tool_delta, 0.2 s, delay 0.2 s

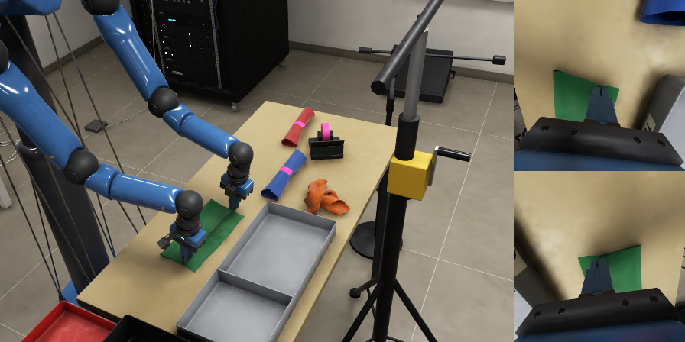R -272 1122 1084, -18 98 11, -83 -21 51, 2. L -140 1122 1303, -18 98 11, 83 21 -51, 2. Base. Camera 1165, -4 60 80, 100 6 0

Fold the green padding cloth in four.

R500484515497500500498 L500516516504500500498 B500500500
